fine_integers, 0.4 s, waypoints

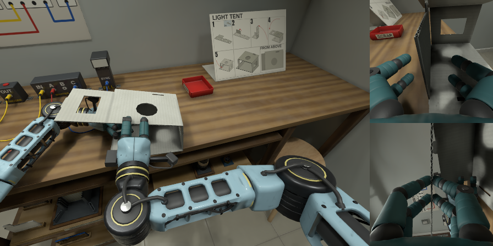R 405 207 138, 93 38 0, -8 19 -98, 0, tips 19 -6 130, 19 7 130, -19 7 130, -19 -6 130. L 511 290 40, 38 -90 -22, -92 -38 -6, 61, tips 19 38 121, 19 -40 125, -19 -39 123, -19 38 121. Base. Head 13 43. Camera 133 20 428, 71 16 -69, 22 -98 0
40475,20729,13763,-12482,10358,-7619,0,1876,-555,13017,1857,693,13034,-1857,669,13029,-1857,-592,13016,51135,28969,3970,16707,-11789,13897,6140,1857,3803,12136,1857,-3956,12453,-1857,-3876,12254,-1857,3762,12081,0,0,0,2203,7577

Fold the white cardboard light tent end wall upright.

40492,20704,13776,-12468,10370,-7593,0,1872,1515,11725,1857,-2403,10841,-1857,-2384,10850,-1857,2311,11015,50425,30473,4121,17103,-11432,14183,6178,1857,3864,12162,1857,-3925,12166,-1857,-3864,12151,-1857,3843,12141,-6,-7,-1,2201,7574
